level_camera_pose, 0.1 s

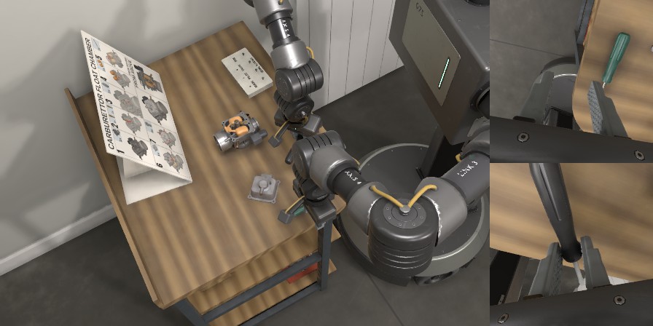R 15 1135 718, 7 99 15, -88 -1 47, 22. L 32 1101 470, 0 100 0, -46 0 89, 40. Base. Camera 1989, -10 86 49, 99 12 0
R504784429507599515412499547022 L508775367500600500454500589040 B500500500

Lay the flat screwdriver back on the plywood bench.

R507792427507598517408500539000 L508775368500600500453500589040
